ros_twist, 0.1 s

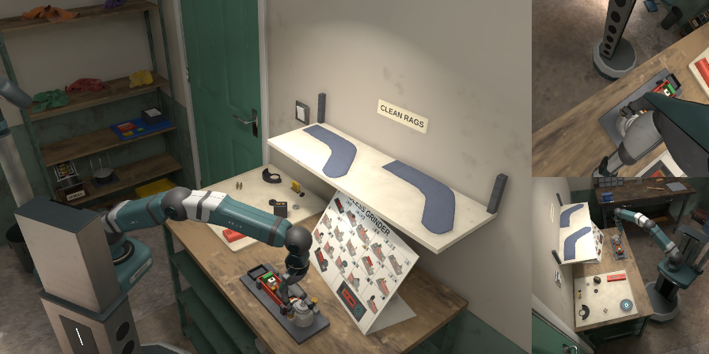R 74 -676 123, -18 -57 -80, 24 76 -60, 96, tips 15 -12 123, 21 102 125, 4 103 125. Base. Camera -761 -972 1139, 76 36 -54, 42 -91 -2

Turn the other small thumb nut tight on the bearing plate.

twist: {linear: {x: -0.061, y: 0.063, z: 0.006}, angular: {x: -0.04, y: 0.06, z: -2.05}}
gripper: {position: 0.096}
thumb: {thumb_x: 0.000, thumb_y: 0.000, thumb_z: 0.000}
index: {index_x: 0.000, index_y: 0.000, index_z: 0.000}
middle: {middle_x: 0.001, middle_y: 0.015, middle_z: -0.005}
cmd_vel: {linear: {x: 0.000, y: 0.000}, angular: {z: 0.00}}
